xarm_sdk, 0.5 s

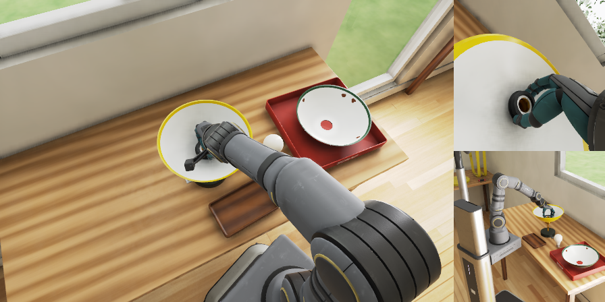R 458 -112 154, 1 1 -100, 91 -42 0, 46, tips 12 9 104, 21 67 106, 6 68 104. Base. Camera 180 107 797, 32 -34 -88, -71 -70 1
arm.set_servo_cartesian([458.1, -112.2, 154.1, -179.9, -0.9, 65.0])
arm.set_gripper_position(485)
arm.move_thumb(12.5, 8.8, 104.3)
arm.move_index(20.6, 67.0, 105.5)
arm.move_middle(5.7, 67.9, 104.4)
base.move(0.0, 0.0, 0.0)

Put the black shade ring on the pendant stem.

arm.set_servo_cartesian([457.3, -114.3, 153.0, -179.9, -0.2, 15.4])
arm.set_gripper_position(331)
arm.move_thumb(14.8, 30.4, 101.3)
arm.move_index(19.0, 55.6, 104.1)
arm.move_middle(5.3, 56.5, 103.1)
base.move(-0.1, 0.0, 0.0)
